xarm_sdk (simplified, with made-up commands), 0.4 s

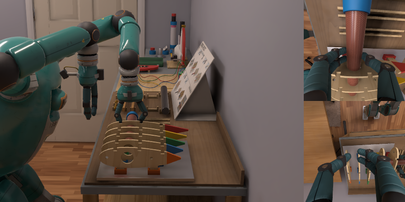R 316 -307 201, 0 0 -100, 0 100 0, 15, tips 0 -17 146, 12 15 147, -12 15 146. L 430 -76 78, 3 -5 -100, 100 0 3, 31, tips 0 24 145, 12 -24 146, -12 -24 146. Base. Camera 504 -1585 628, 0 96 -29, 100 0 1
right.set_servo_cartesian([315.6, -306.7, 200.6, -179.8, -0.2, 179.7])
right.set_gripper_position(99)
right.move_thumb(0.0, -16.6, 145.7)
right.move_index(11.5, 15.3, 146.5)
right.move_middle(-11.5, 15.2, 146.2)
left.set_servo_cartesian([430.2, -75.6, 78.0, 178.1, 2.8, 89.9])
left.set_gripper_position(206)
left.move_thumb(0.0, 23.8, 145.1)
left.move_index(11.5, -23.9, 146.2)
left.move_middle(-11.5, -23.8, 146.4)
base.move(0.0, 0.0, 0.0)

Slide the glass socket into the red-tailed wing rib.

right.set_servo_cartesian([315.4, -306.8, 200.7, -179.9, -0.2, 179.7])
right.move_thumb(0.0, -16.5, 145.2)
right.move_index(11.5, 15.4, 146.5)
right.move_middle(-11.5, 14.4, 146.1)
left.set_servo_cartesian([429.4, -76.0, 78.1, 178.1, 2.9, 89.8])
left.set_gripper_position(231)
left.move_thumb(0.0, 26.7, 145.4)
left.move_index(11.5, -26.0, 146.0)
left.move_middle(-11.5, -25.9, 146.4)
base.move(-0.1, 0.1, 0.0)
